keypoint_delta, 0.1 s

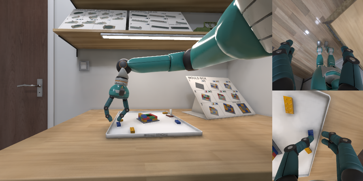R -95 120 405, -17 98 -6, -93 -18 -33, 20, tips 0 -19 146, 12 19 147, -12 18 147. L -377 -58 59, 0 100 0, 70 0 72, 126, tips 0 75 145, 12 -74 147, -12 -74 147. Base. Head -46 0. Camera 161, 0 0 100, 100 0 0

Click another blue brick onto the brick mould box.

R497505499503500501495499498t500500500i500500500m500500500 B500500500 E501500
